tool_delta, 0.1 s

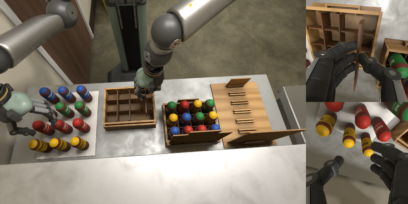R -356 557 154, 19 96 -21, 75 -1 66, 48, tips 0 -33 145, 23 32 146, 0 32 146, -23 32 146. L -22 610 304, -18 98 -1, 98 18 6, 0, tips 0 9 144, 23 -6 146, 0 -6 146, -23 -6 146. Base. Camera 769, 1 92 39, 100 -1 0

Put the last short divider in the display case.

R500500500500500500501t500500500i500500501m500500501r500500501 L505487528500500500500t500477487i500513494m500514493r500514494 B500500500
